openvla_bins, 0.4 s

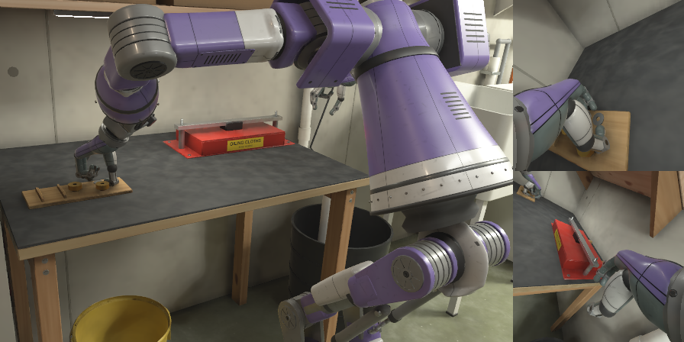R 224 -209 1572, -31 89 34, -94 -33 0, 43, tips 15 18 124, 24 76 126, 7 75 125, -10 40 66. L -374 33 1116, -7 94 34, 93 18 -32, 19, tips 17 -23 106, 17 -71 107, 6 -44 74, -10 -40 66. Base. Camera 433, 7 -94 -34

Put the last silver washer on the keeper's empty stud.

128 128 128 128 128 128 114 128 128 128 128 128 128 128 128 128 128 128 128 128 128 128 128 128 128 30 128 126 128 129 132 128 128 128 128 128 128 128 128 128 128
